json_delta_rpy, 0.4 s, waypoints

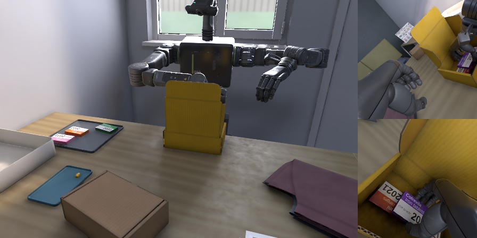R 539 39 836, 0 0 -100, 100 0 0, 51, tips 16 14 124, 21 80 125, 4 79 126, -12 78 121, -28 76 109. L 494 283 1002, 27 -20 -94, -75 57 -34, 26, tips 15 -27 124, 21 -67 125, 4 -68 125, -12 -68 122, -28 -70 109. Base. Camera 1480 177 1321, -89 -21 -40, -23 97 0

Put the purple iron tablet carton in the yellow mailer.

{"right": {"position": {"x": -0.7, "y": -1.4, "z": -0.2}, "rotation": {"roll": 0.0, "pitch": 0.1, "yaw": 0.0}, "grip": 0.37, "thumb": {"thumb_x": -1.0, "thumb_y": 6.0, "thumb_z": 0.0}, "index": {"index_x": -0.3, "index_y": -4.3, "index_z": -0.5}, "middle": {"middle_x": 0.1, "middle_y": -2.9, "middle_z": -0.4}, "ring": {"ring_x": -1.0, "ring_y": 0.0, "ring_z": 0.0}, "little": {"little_x": 0.1, "little_y": 0.5, "little_z": 0.0}}, "left": {"position": {"x": 0.1, "y": 0.0, "z": 0.0}, "thumb": {"thumb_x": 0.0, "thumb_y": -0.4, "thumb_z": -0.2}, "index": {"index_x": 0.0, "index_y": -0.3, "index_z": 0.5}, "middle": {"middle_x": 0.2, "middle_y": 0.5, "middle_z": 0.1}, "ring": {"ring_x": 0.0, "ring_y": -0.2, "ring_z": 0.0}, "little": {"little_x": -0.1, "little_y": 0.2, "little_z": 0.0}}, "base": {"forward": 0.1, "left": -0.2, "turn_left": 0.0}}
